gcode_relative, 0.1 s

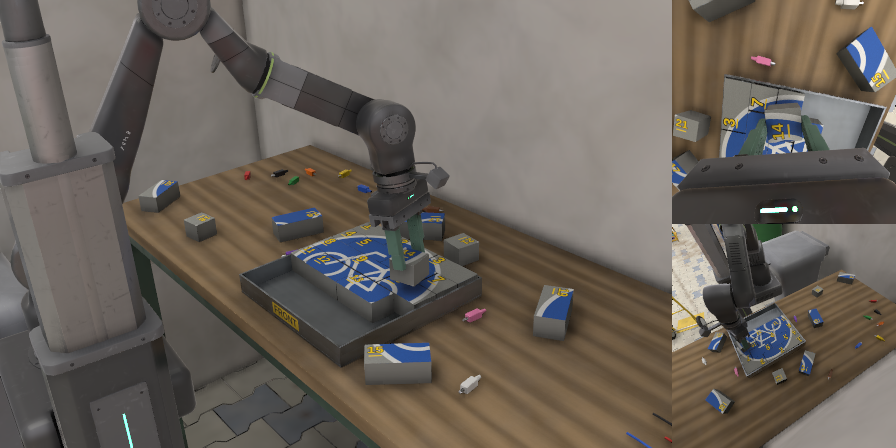R -196 -507 958, -14 -5 -99, -36 93 0, 48. Camera -1097 134 1555, 79 -44 -43, -52 -85 -7

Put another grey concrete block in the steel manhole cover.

G91 G1 X-6.8 Y18.8 Z-1.7 A-0.2 B0.0 C-4.5 S37.9
